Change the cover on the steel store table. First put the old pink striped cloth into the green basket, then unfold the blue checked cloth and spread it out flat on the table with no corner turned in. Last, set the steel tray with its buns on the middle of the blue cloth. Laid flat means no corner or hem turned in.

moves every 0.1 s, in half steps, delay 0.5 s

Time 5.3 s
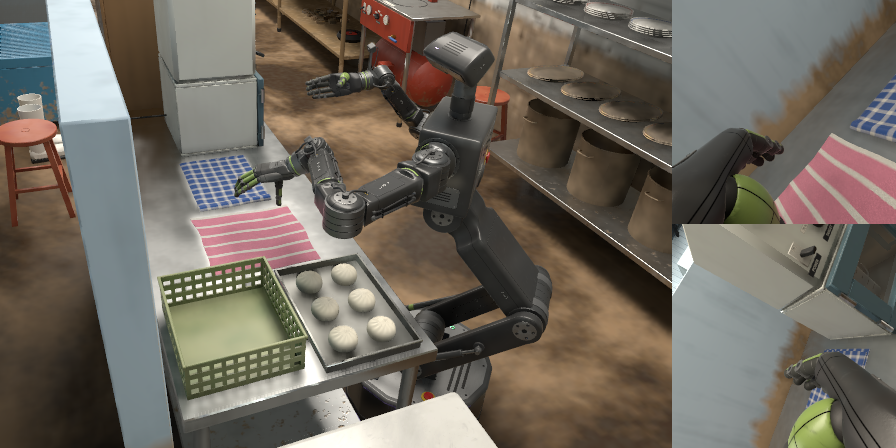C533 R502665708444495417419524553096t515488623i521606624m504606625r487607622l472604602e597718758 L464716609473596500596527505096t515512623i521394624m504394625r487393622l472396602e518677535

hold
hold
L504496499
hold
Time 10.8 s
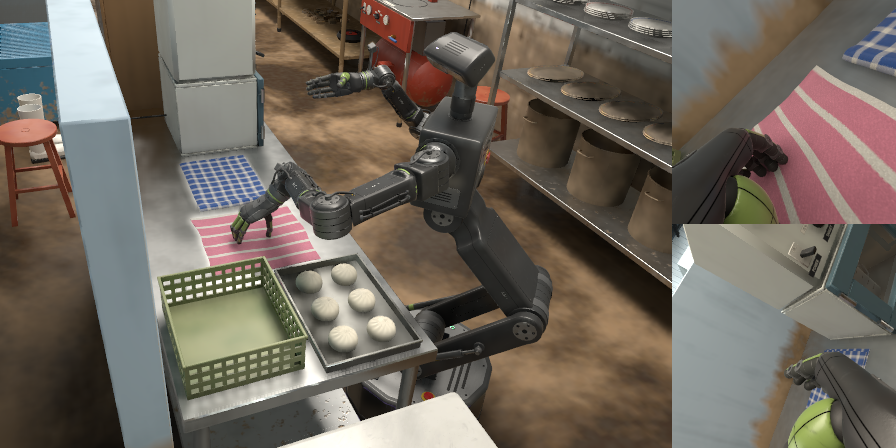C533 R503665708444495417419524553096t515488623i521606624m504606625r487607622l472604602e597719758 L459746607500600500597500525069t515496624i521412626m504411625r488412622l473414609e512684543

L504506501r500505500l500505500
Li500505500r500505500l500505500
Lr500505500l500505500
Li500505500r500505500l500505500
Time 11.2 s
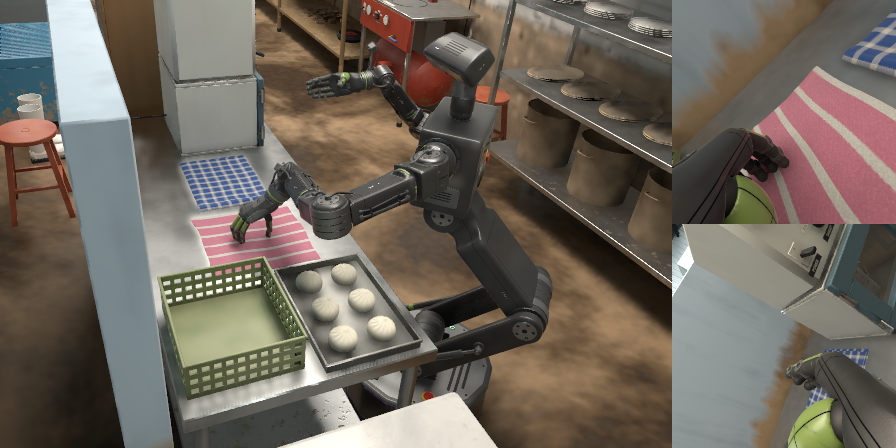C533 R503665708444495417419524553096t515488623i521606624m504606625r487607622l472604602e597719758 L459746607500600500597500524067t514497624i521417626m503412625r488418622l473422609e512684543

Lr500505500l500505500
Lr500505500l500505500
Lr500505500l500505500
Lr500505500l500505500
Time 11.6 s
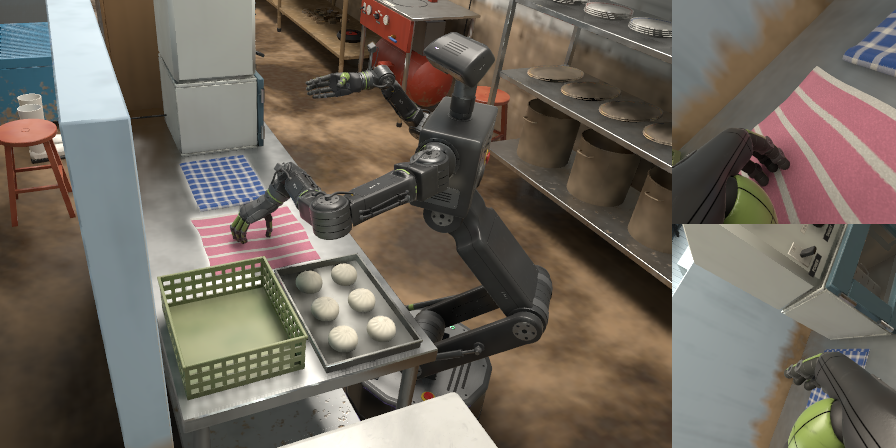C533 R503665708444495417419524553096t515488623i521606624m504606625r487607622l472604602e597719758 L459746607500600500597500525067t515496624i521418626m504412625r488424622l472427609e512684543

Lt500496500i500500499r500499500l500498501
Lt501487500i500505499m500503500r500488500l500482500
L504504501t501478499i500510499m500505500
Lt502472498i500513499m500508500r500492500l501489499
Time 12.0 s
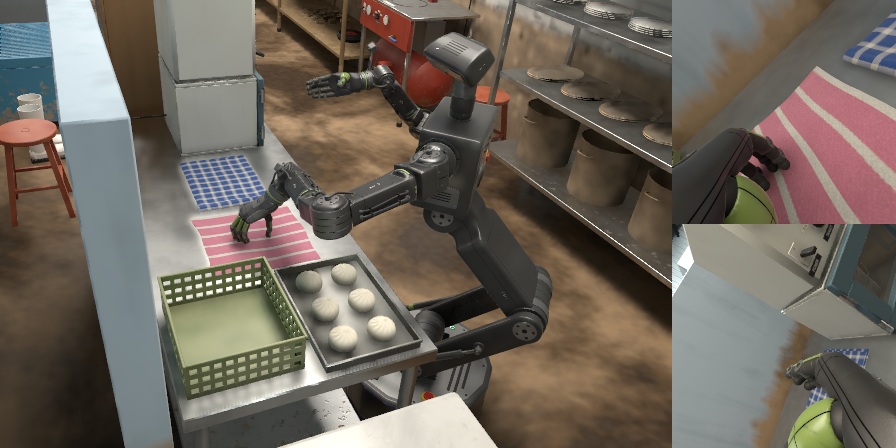C533 R503665708444495417419524553096t515488623i521606624m504606625r487607622l472604602e597719758 L459746607499600500597501525066t515497624i521419626m504412625r488431622l472434609e512684543

Lt502474497i500511499m500510500r500501500l500500499
L500506498t502478496i500511498m500511499r500506500l500506500
Lt501486496i500510498m500512499r500509500l500509500
Lt500491498i500508499m500512499r500508500l500508500
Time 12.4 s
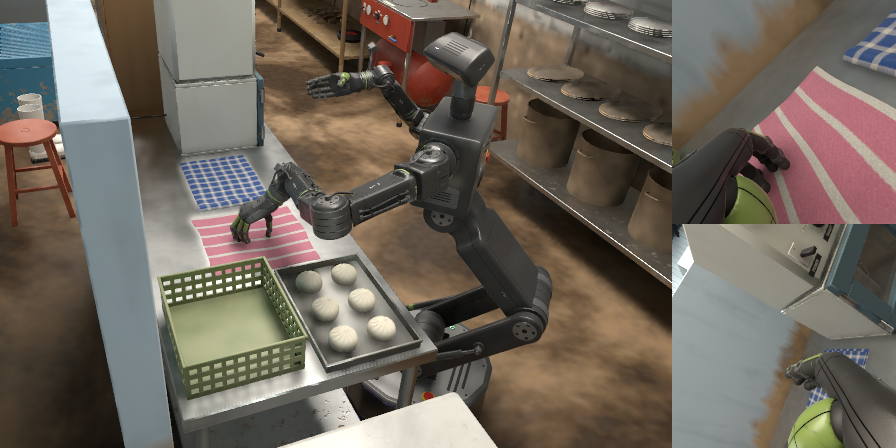C533 R503665708444495417419524553096t515488623i521606624m504606625r487607622l472604602e597719758 L459746607500600500597500525065t515496624i521420625m504411625r488430622l472431610e512684543

Li500506499m500512499r500507500l500507500
Lt500495499i500505499m500510499r500505500l500505500
Lt500495499i500505499m500509499r500505500l500505500
Lt500495499i500505500r500505500l500505500
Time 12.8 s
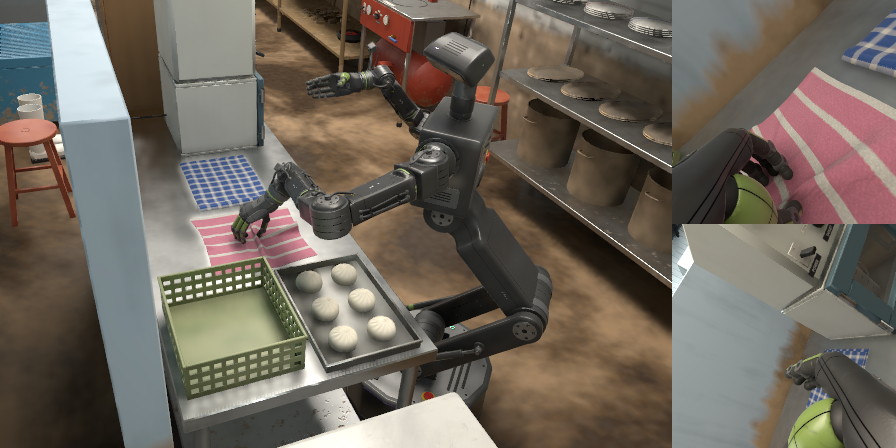C533 R502665708444495417419524553096t515488623i521606624m504606625r487607622l472604602e597719758 L459746607499600500597501524023t516466621i521436623m504419625r488426622l472424609e512684543

Lt500495499m500506500r500504500
Lt501494498i499506499m500506500r500504500l500504500
Lt501493497i499507498r500504500l500503500
Lt501492497i499508498m500506499r500504500l500503500
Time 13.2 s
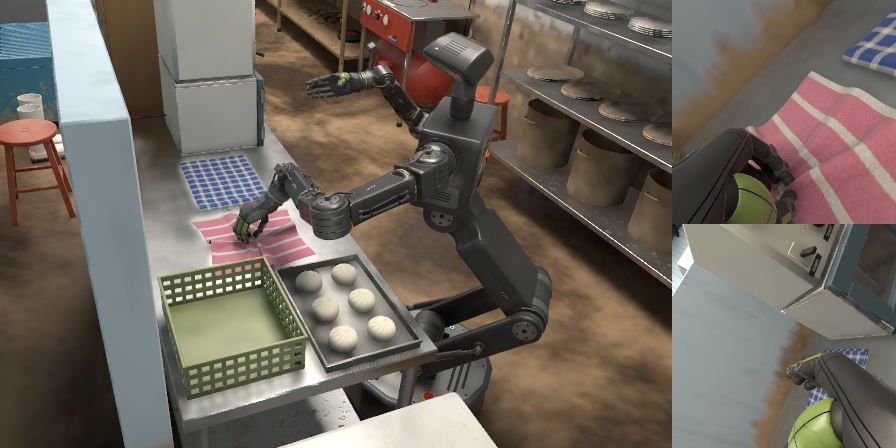C533 R502665708444495417419524553096t515488623i521606624m504606625r487607622l472604602e597719758 L459746607499600500597501524008t516459620i521443622m504429624r488433622l472432609e512684543

Lt501491497m500506499l500503500
Li500509497r500503500
Lt501489496m500504499r500503500l500503500
Li500510497
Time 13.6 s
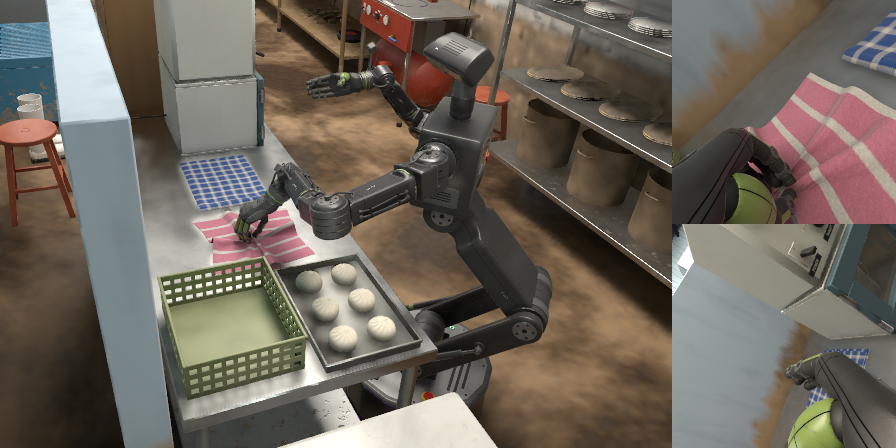C533 R502665708444495417419524553096t515488623i521606624m504606625r487607622l472604602e597719758 L459746607499600500597501524004t516458620i521445623m504434624r488439622l472438609e512684543

Lt501489496m500503500l501502500
L504502501t501488496i499511497m500503500r500502500l501502500
Li499511496
L504504501t501487495i499512496m500504499r500502500l500502500
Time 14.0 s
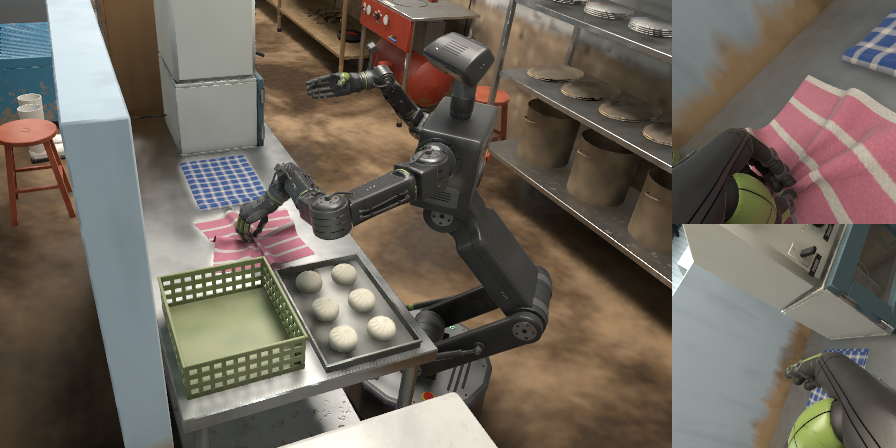C533 R503665708444495417419524553096t515488623i521606624m504606625r487607622l472604602e597719758 L459746607499600500597501524001t516458621i521445624m504439624r488443622l472441609e512684543

Lt502486494i499513495r500502499l500502500
Lr500502499
Lm501503499r500502500
Ll500501500
L502494500500500500500t502485494
L504488501m500503499
L504474501
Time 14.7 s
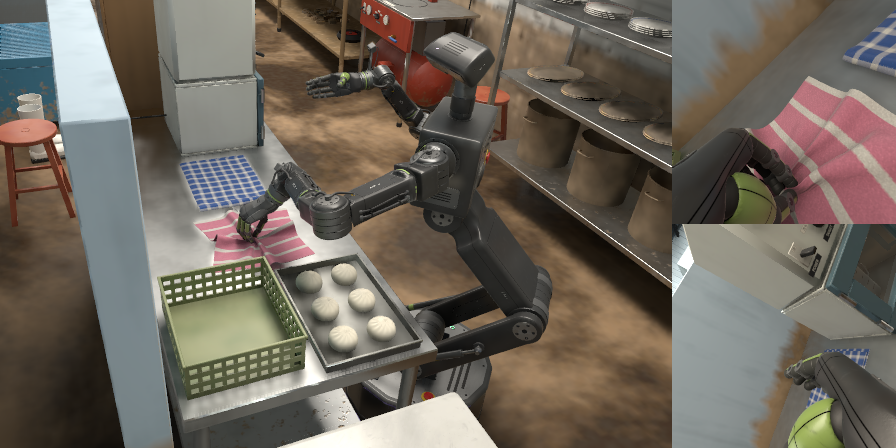C533 R503665708444495417419524553096t515488623i521606624m504606625r487607622l472604602e597719758 L459746607499600500597501524000t516458622i521446625m504443624r488447622l473445609e512684543

L502450498i498514495r500501500l500501500
L503430496500502500500
L504418493499504504500t502485494m500502500
L503408486498506508500t502484494i500515495
L502400478498508510500i500515494r500501500l500501500
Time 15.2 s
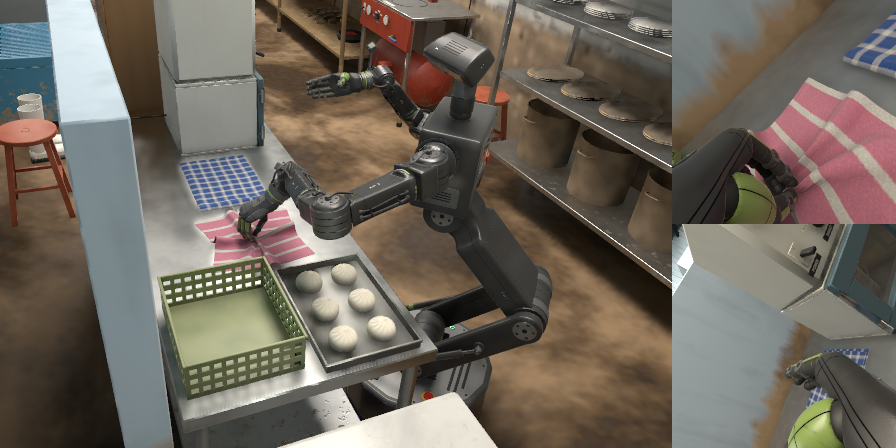C533 R502666708444495417419524553096t515488623i521606624m504606625r487607622l472604602e597719758 L459745607500600500597500524000t516458622i522445625m504444623r488449622l473447609e512683542

L505396473500510512500t503483493i500516494m500503499e528468473
L506394471499510514500r500502500l500502500e528470473
L504394470497510516500e528476473
L504394470497510516500i497516494
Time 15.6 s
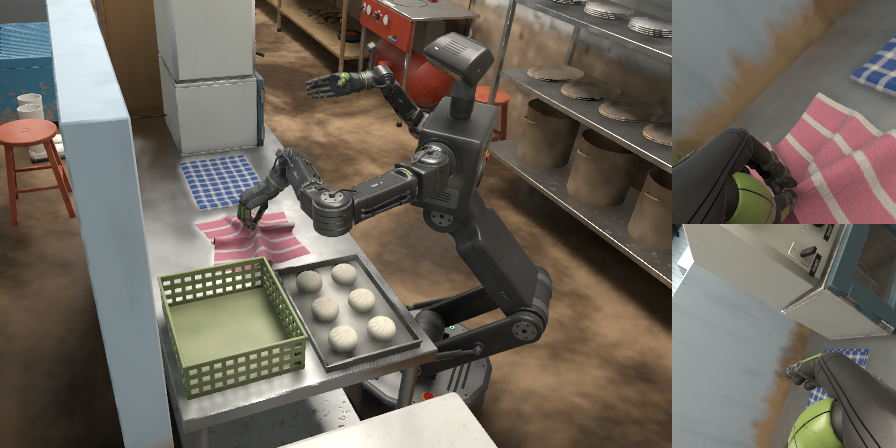C533 R502665708444495417419524553096t515488623i521606624m504606625r487607622l472604602e597719758 L459732607498600500597502523000t515458622i520445626m504445623r488449622l473448609e513680541

L504396470497510514500
L504396470497510514500t502483493
L505398466497510514500m500502500
L505402456499510516500
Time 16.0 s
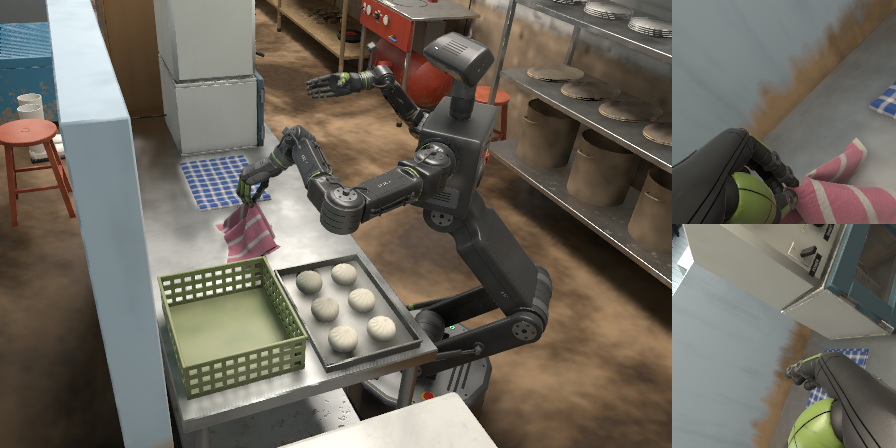C533 R502665708445495417419524553096t515488623i521606624m504606625r487607622l472604602e597718758 L459710601489599500598510517000t516457622i523446626m504447623r488451622l472449609e518674535

L504414440499504514500t502483492i496516493r500501500l500501500
L504432421498492510500t502482492i496517493
L502456409497484505500
L500478400499478504500m500503498
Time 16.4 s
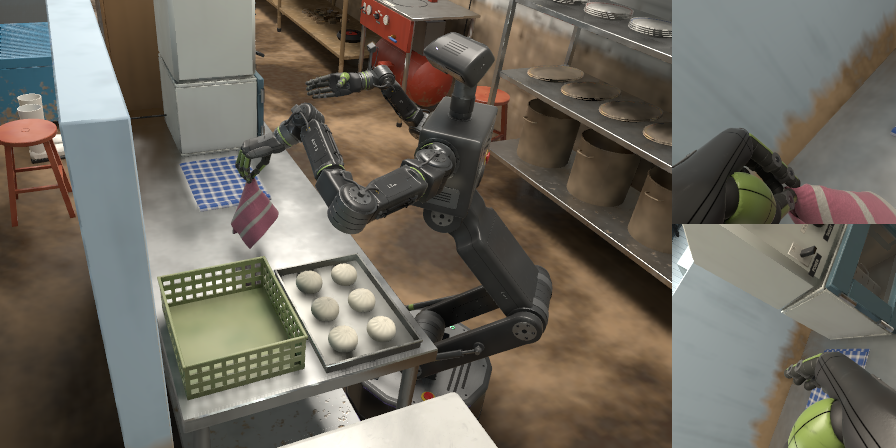C533 R502665708444495417419524553096t515488623i521606624m504606625r487607622l472604602e597719758 L459685594477597499597523507000t516457623i524446627m504447623r488452622l472450609e524669530

L500492396500476502500
L501498394500476502500
L501498394500476502500m501503499
L501498394498476502500
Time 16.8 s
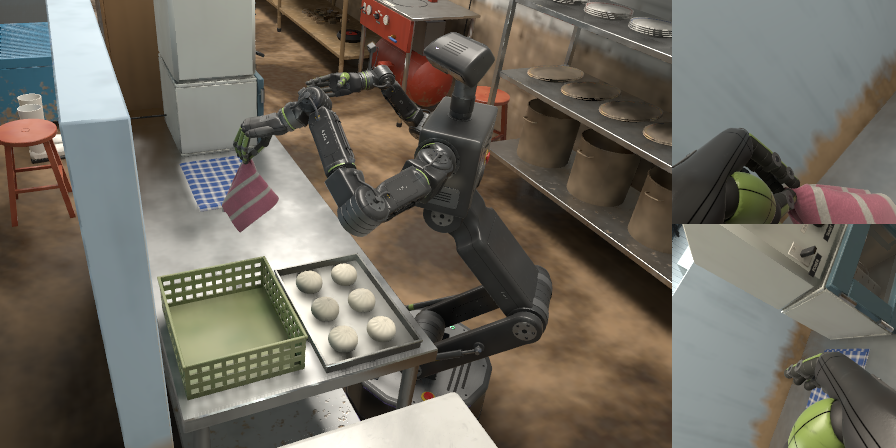C533 R503665708444495417419524553096t515488623i521606624m504606625r487607622l472604602e597719758 L459669582469595498595531506000t515457623i523446627m504447624r487452622l472450609e529669526

L500498396498476500500
L500498396500476502500
L500506398500476502500
L499522402498472502500e525514489
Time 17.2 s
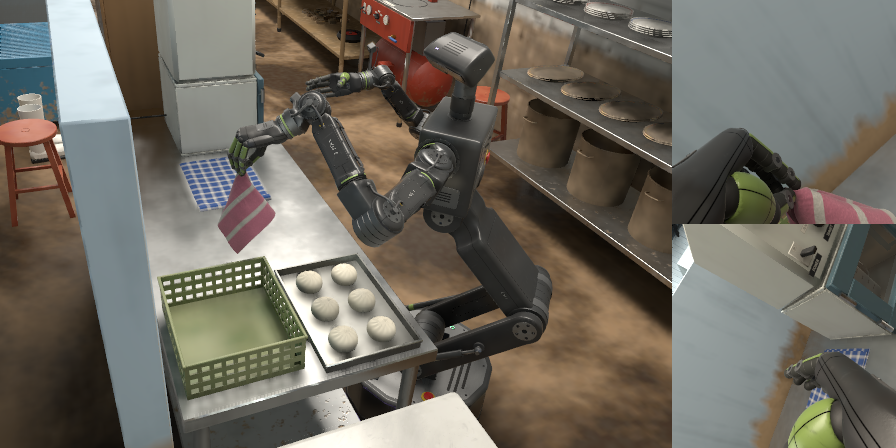C533 R502665708444495417419524553096t515488623i521606624m504606625r487607622l472604602e597719758 L458666556468595492591533524000t515456622i524447626m504447624r488453622l472451609e540673519

Re496502499 L500546416498476502500e531520490
L502572441
L500590467
L500602488
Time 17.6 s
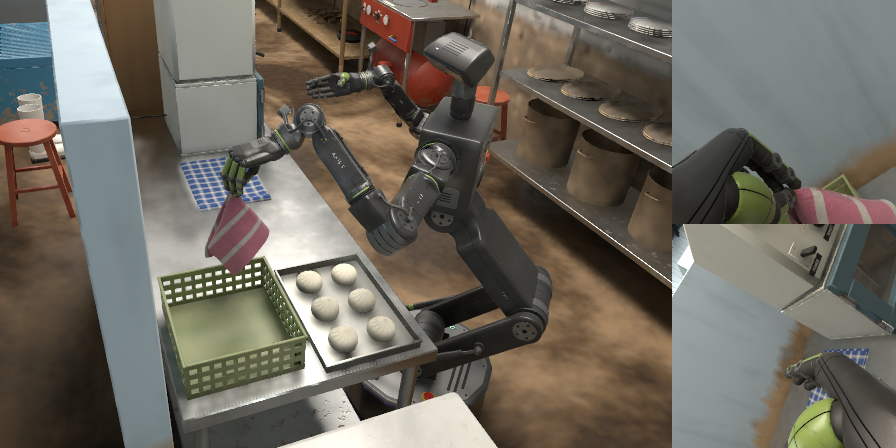C533 R503665708444495417419524553096t515488623i521606624m504606625r487607622l472604602e597719758 L457666535470594487586533538000t515456622i524447626m504447624r488453622l472451609e545674517

L501600496
L502598492500498500500e531510496
L503590484500496500500e525508497
L504576478500496502500e521506498
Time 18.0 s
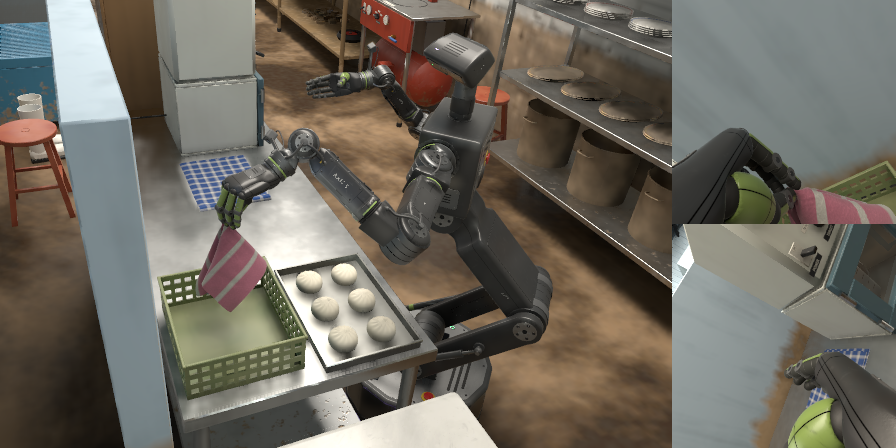C533 R502665708444495417419524553096t515488623i521606624m504606625r487607622l472604602e597719758 L457677517471594482579534550000t515456622i525447626m504447624r488453622l472451609e553678514

L505568475500494502500
L506564471500492500500
L506562469500494500500
L506558469500494500500
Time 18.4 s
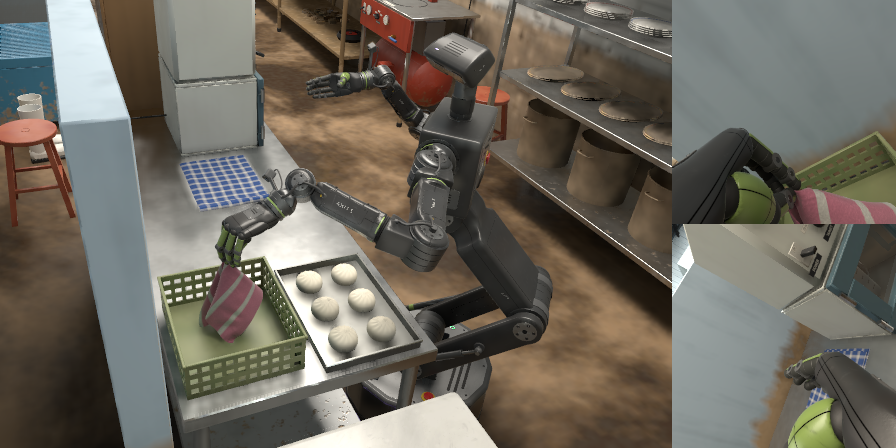C533 R503665708444495417419524553096t515488623i521606624m504606625r487607622l472604602e597719758 L457699514472594481579534551000t515456622i524447626m504447624r488453622l472451609e562680512

L505548473500494500500
L504532480
L502516490
hold
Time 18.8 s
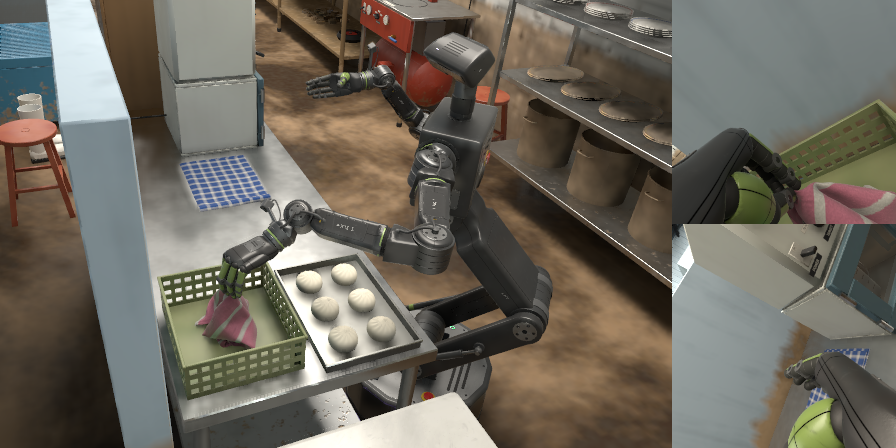C533 R503665708444495417419524553096t515488623i521606624m504606625r487607622l472604602e597719758 L458716508472594480577535554000t515456622i524447626m504447624r488453622l472451609e566681512

hold
L502498502
hold
Lt502486494i495513495m500502499r500498500l500498500
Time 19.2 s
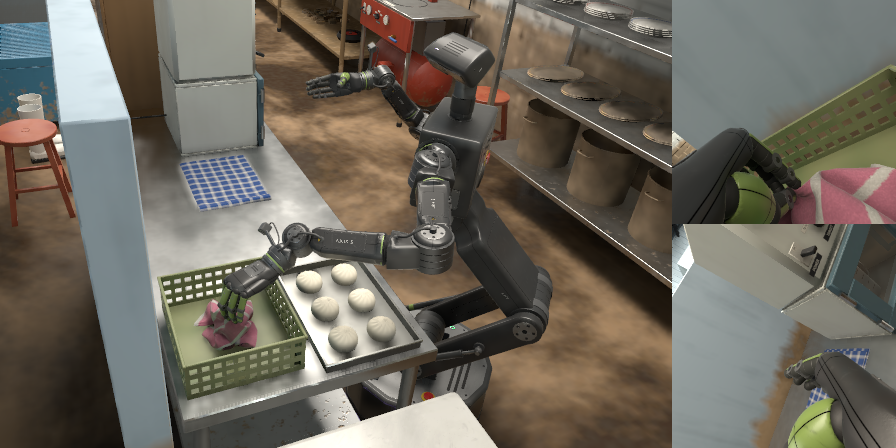C533 R503665708444495417419524553096t515488623i521606624m504606625r487607622l472604602e597719758 L459727501472594479575535557000t515456622i524447626m504447624r488453622l472451609e566681512

Lt501500499i497502499m500493501r500493500l498489501
Lt501518502i499483501m500482501r499475502l499478501
Lt502525502i499479499m500485500r499476500l500477500
Lt502525502i499479499m500487500r500482500
Lt500513500i499490498m500492500r501492498l501492499
Lt500504500l501496499
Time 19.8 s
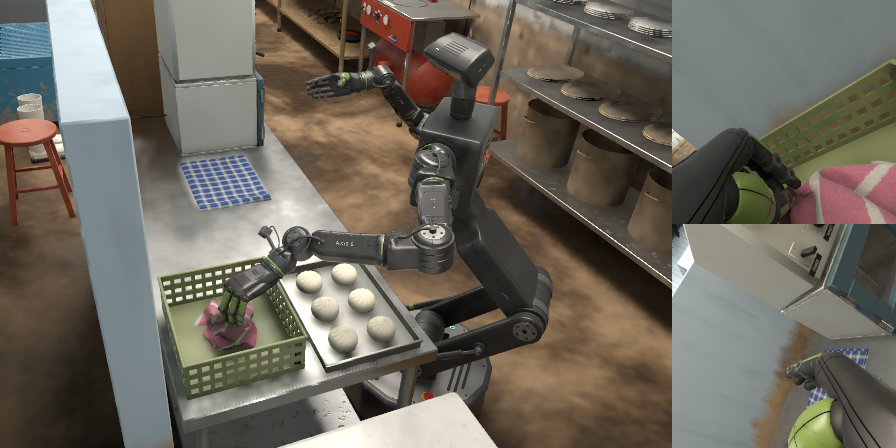C533 R503665708444495417419524553096t515488623i521606624m504606625r487607622l472604602e597719758 L459728501472594479575535557000t514456622i524447626m504447624r488452622l472450609e566681512

hold
Lr500499500
hold
hold
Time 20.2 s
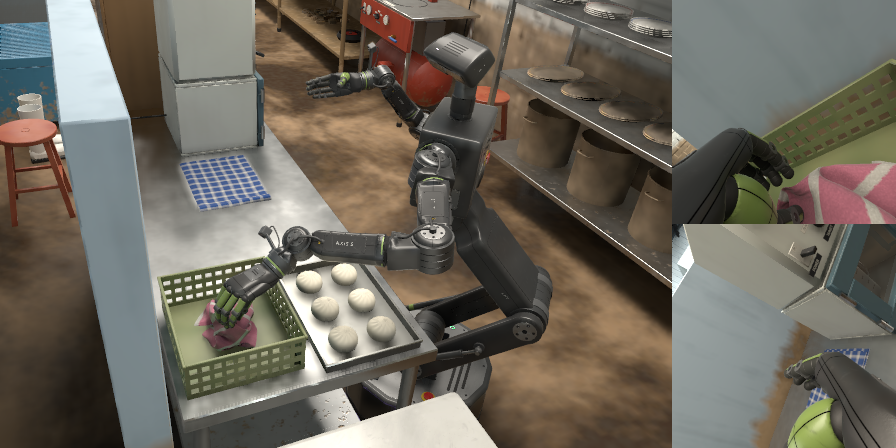C533 R503665708444495417419524553096t515488623i521606624m504606625r487607622l472604602e597719758 L459728501472594479575535557034t515478624i521428626m504430625r487428622l472427610e566681512

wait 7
L499498504
hold
hold
hold
L502484502t500511500i500489500m500489500r500489500l500489500
L504466503t500513500i500487500m500487500r500487500l500488500
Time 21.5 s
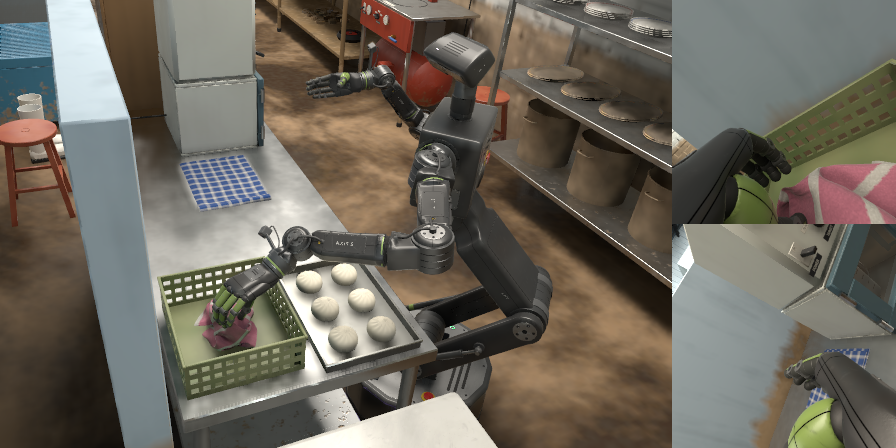C533 R503665708444495417419524553096t515488623i521606624m504606625r487607622l472604602e597719758 L459728501472594479575535557042t515482624i521425625m504425625r488424621l473423609e566681512

L509440504500498502500l500490500e510508500
L513418507
L516406513l500499500
L520404522498502498500
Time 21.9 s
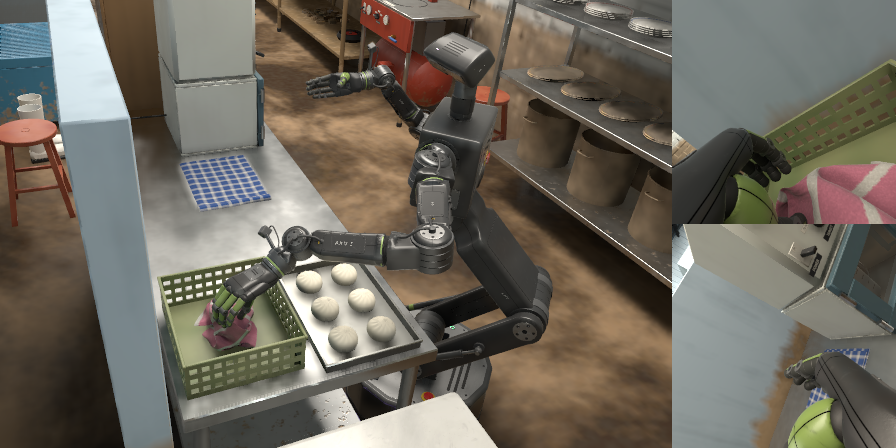C533 R503665708444495417419524553096t515488623i521606624m504606625r487607622l472604602e597719758 L459728501472594479575535557042t515482624i521425625m504424625r488424622l473422609e566680512

L527410540500508498500
L532422555500514498500
L535434568500518498500e508508500
L537444579501520496500e502508500
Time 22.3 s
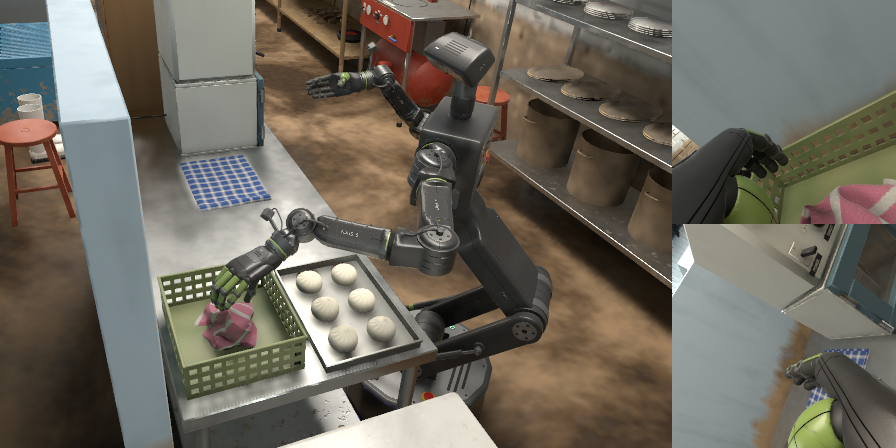C533 R503665708444495417419524553096t515488623i521606624m504606625r487607622l472604602e597719758 L461714502472594479574535558067t515494624i521412625m504412625r488412621l472410609e568681512

L537452579501520496500e500508500
L531458571502518498500
L524468554502514498500
L516478534500510498500
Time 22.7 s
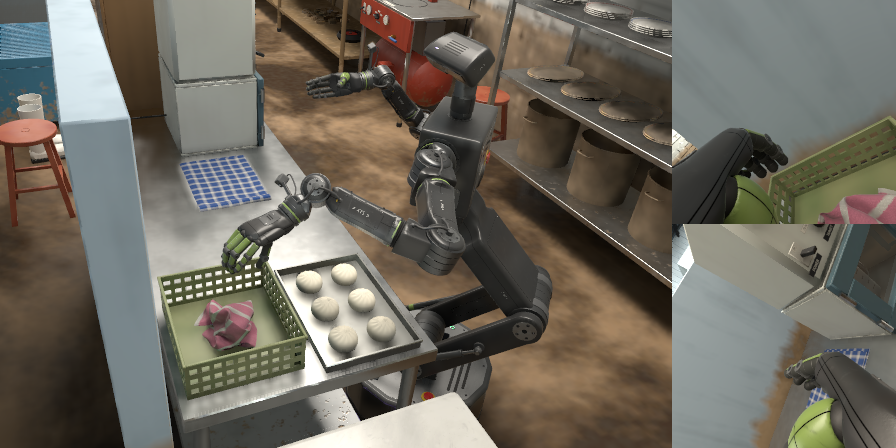C533 R503665708444495417419524553096t515488623i521606624m504606625r487607622l472604602e597719758 L468694514471594482579534550068t515495624i521412625m504412625r488412621l472410609e571681512

L507490518
hold
L500498502
hold
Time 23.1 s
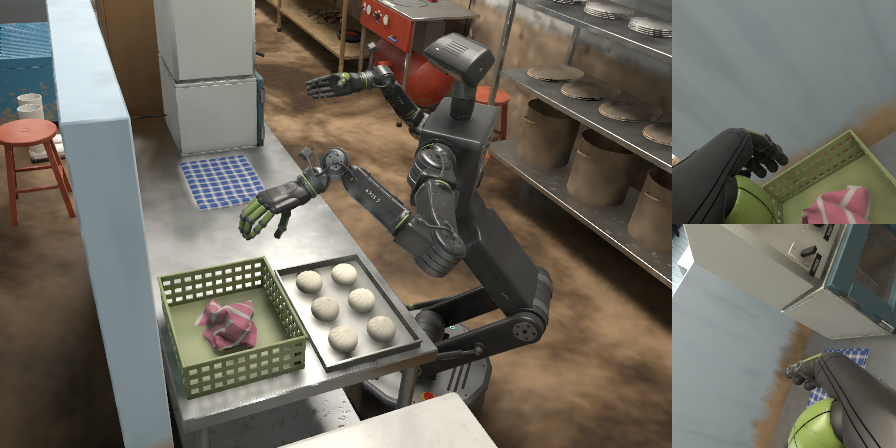C533 R503665708444495417419524553096t515488623i521606624m504606625r487607622l472604602e597719758 L474686527471595486585533541068t515495624i521412625m504412625r488412621l472410609e570682512

hold
R500498500498498500500
R499498496492496498500e500498500
R498496489486492497500
R497494483479488494500e494496501
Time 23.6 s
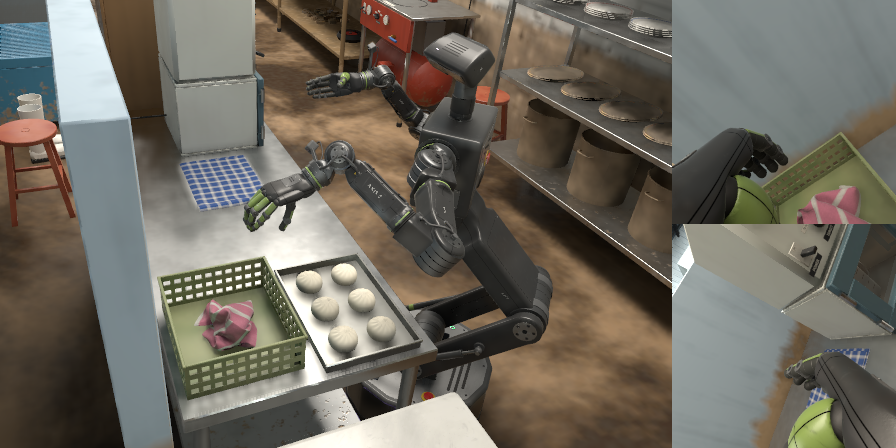C533 R503665708444495417419524553096t515488623i521606624m504606625r487607622l472604602e597719758 L476684530471595487587532538068t515495624i521412625m504412625r488412621l472410609e570682512

R495490476471484490500e489494502
R493486472465482489500e486492499
R492484468458478485500e482494498
R492482468451476482500e480492498
R490478467445474479500e478490498
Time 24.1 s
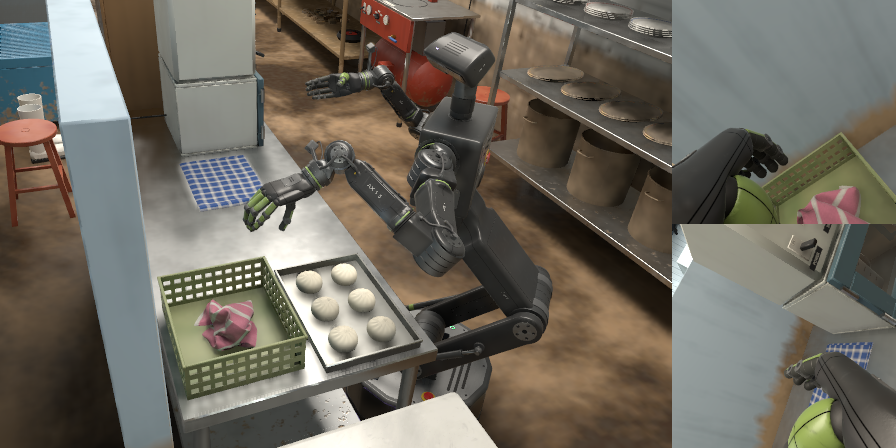C533 R502665706447491416417527549096t515488623i521606624m504606625r487607622l472604602e596719757 L476684530471595487587532538068t515495624i521412625m504412625r488412621l472410609e570682512

R485474471440472474500e476488497
R480472476433470468500e472486496
R475472481428470461500e472484496
R468474487427472457500e470482496
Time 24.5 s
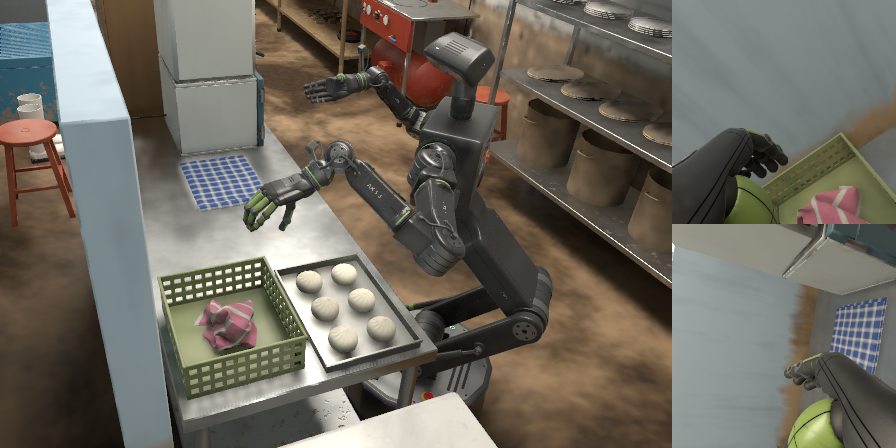C533 R501661700458473414415545528096t515488623i521606624m504606625r487607622l472604602e593717757 L476684530471595487587532538068t515495624i521412625m504412625r488412621l472410609e570682512

R458476494424472452500e468482496
R449482500421474447500e468480496
R442490507418476441500e468476496
R432502513417478436500e469476494
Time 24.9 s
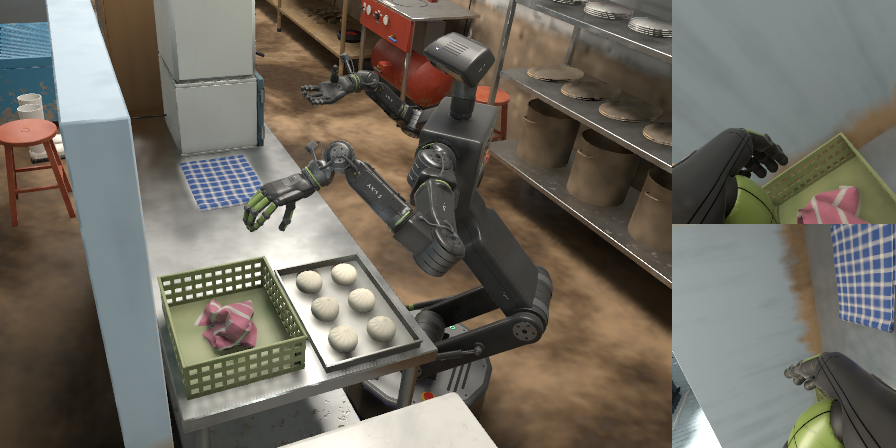C533 R498655693467442426424563485096t515488623i521606624m504606625r487607622l472604602e588715757 L476684530471595487587532538068t515495624i521412625m504412625r488412621l472410609e570682512

R423516517417482434500e469474494
R418528520418486433500e469470494
R416544522418490431500
R417556526420494429500
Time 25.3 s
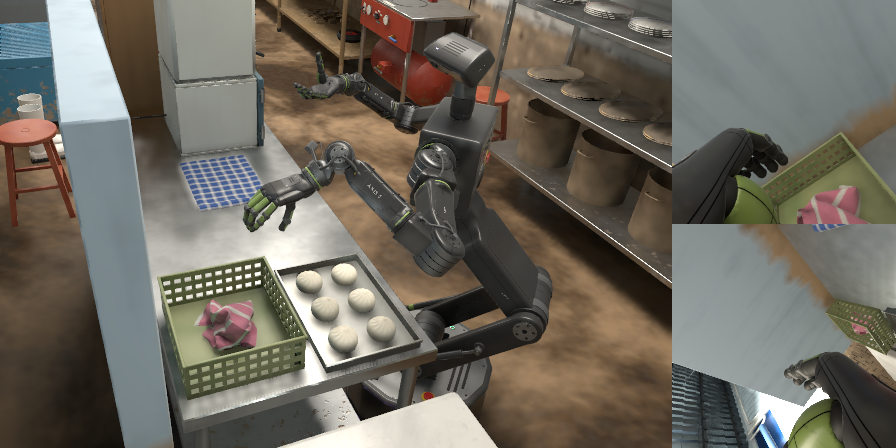C533 R488649692454421459456560434096t515488623i521606624m504606625r487607622l472604602e581711756 L476684530471595487587532538068t515495624i521412625m504412625r488412621l472410609e570682512

R423568527422500429500
R431578529424506430500
R437586530426510430500
R449588531431514435500e475468491
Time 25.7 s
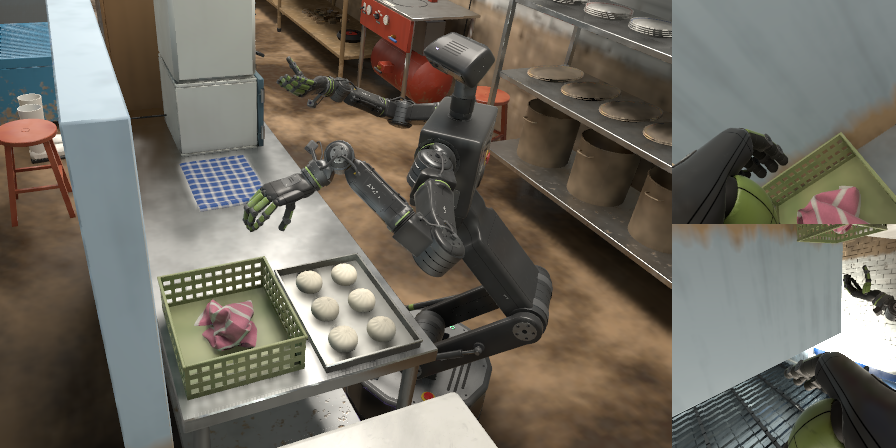C533 R467654698417444502490512401096t515488623i521606624m504606625r487607622l472604602e572704754 L475684530471595487587532538068t515495624i521412625m504412625r488412621l472410609e570682512

R461588531435520438500e478472489
R471588531438524441500e480470490
R482580531444526446500e480468490
R491576533449528451500e485470493
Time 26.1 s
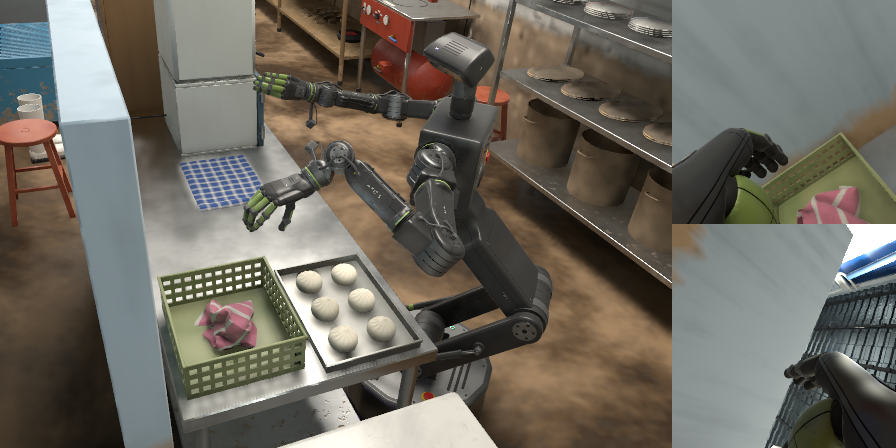C533 R452670704402493520484465408096t515488623i521606624m504606625r487607622l472604602e568698753 L475684530471595487587532538068t515495624i521412625m504412625r488412621l472410609e570682512

R500568533454530456500e485470493
R504558529459532459500e487474491
R509548528466530465500e487476491
R511540525469528471500e491478494
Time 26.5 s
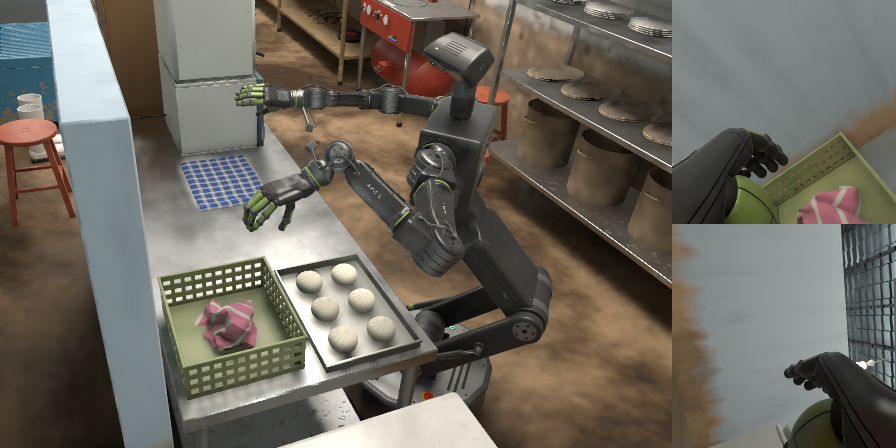C533 R442692711415548523450440438096t515488623i521606624m504606625r487607622l472604602e563692751 L475684530471595487587532538068t515495624i521412625m504412625r488412621l472410609e570682512

R512534523475526475500e493478495
R511526518480522480500e489482492
R511520515483518484500e495488495 Le502502498
R510512512488512489500e495492497
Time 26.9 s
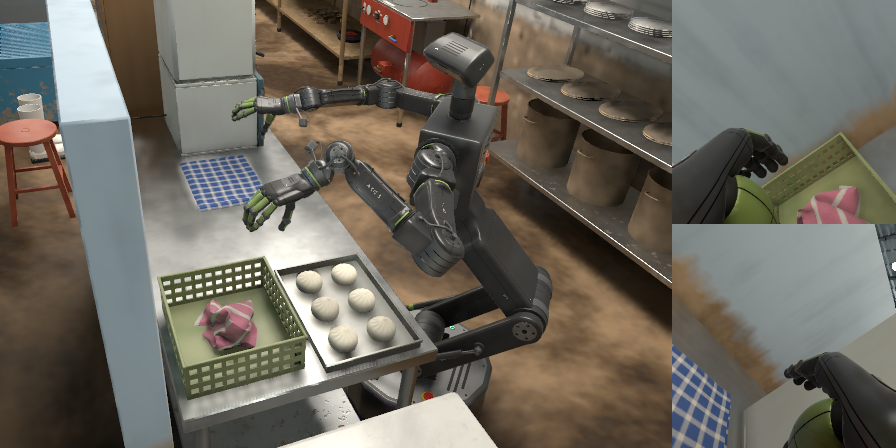C533 R442709718441579516420446475096t515488623i521606624m504606625r487607622l472604602e560686749 L475684530471595487587532538068t515495624i521412625m504412625r488412621l472410609e570682512

R507508507493508493500e498496498
R503500505497504495500
hold
hold
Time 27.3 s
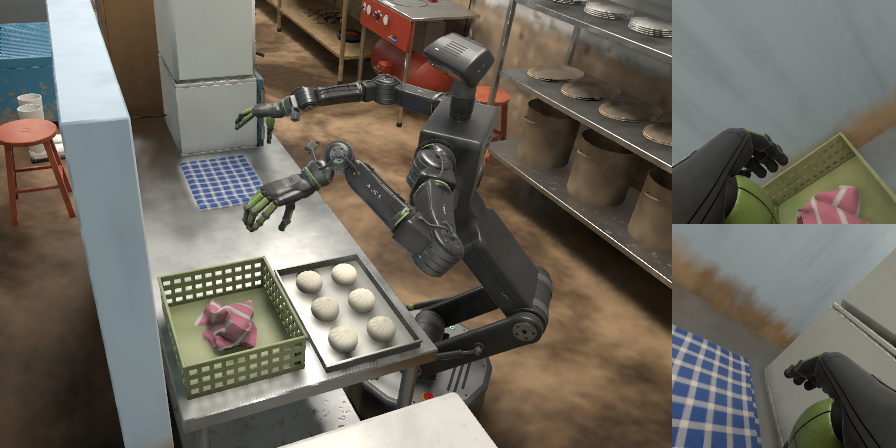C533 R445717722460591508408460502096t515488623i521606624m504606625r487607622l472604602e558681748 L475684530471595487587532538068t515495624i521412625m504412625r488412621l472410609e570682512

hold
hold
hold
R504494501
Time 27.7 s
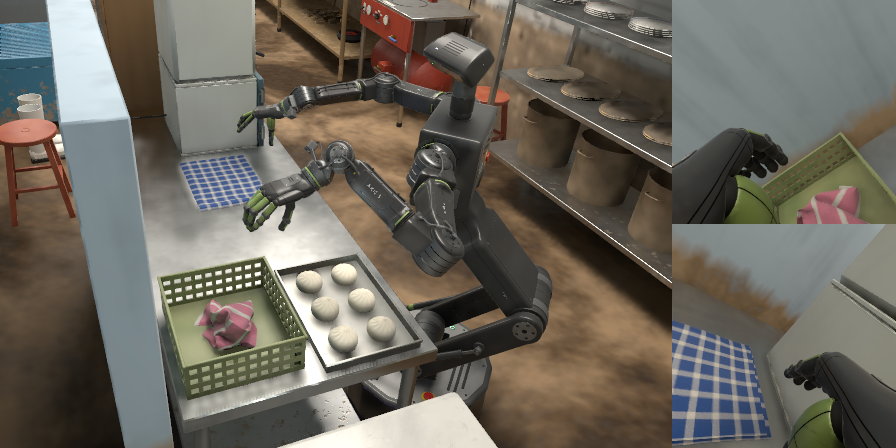C533 R446720724466594504407466511096t515488623i521606624m504606625r487607622l472604602e557680747 L475684530471595487587532538068t515495624i521412625m504412625r488412621l472410609e570682512

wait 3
R500500502500500502500t500510501i500490501m500489500r500489500l500492504
R495502503499500504500t500512501i500488501m500488500r500488500l500491505
R489508506500502508500t500513501i500487501m500488500r500489500
R482512507502502511500t500512500i500489500m500488500r500488500l501493503
